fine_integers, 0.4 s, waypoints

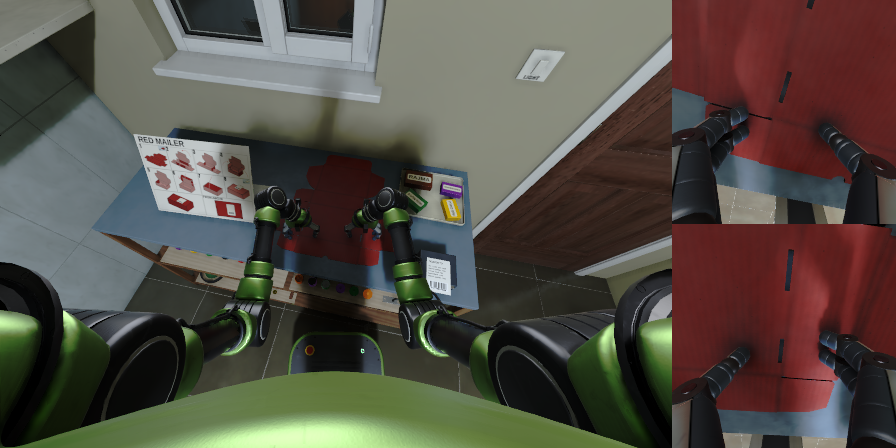R 523 -96 19, 0 -1 -100, -1 -100 1, 76, tips 0 -47 145, 12 46 147, -12 46 147. L 524 134 19, 0 1 -100, 0 -100 -1, 77, tips 0 48 146, 12 -47 147, -12 -46 147. Base. Camera 100 1 833, 50 0 -87, 1 -100 0
52329,-9610,1932,31319,-126,44,7573,0,-4678,14539,1152,4605,14684,-1151,4605,14680,52358,13388,1939,-31341,-1,-55,7673,0,4752,14559,1152,-4651,14679,-1152,-4612,14669,0,0,0

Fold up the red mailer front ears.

50919,-10231,2589,31395,-523,-61,5203,0,-3383,13062,1151,3363,13316,-1152,3363,13312,52037,14609,2599,-31467,491,62,5282,0,3457,13241,1151,-3402,13361,-1151,-3292,13241,18,14,2
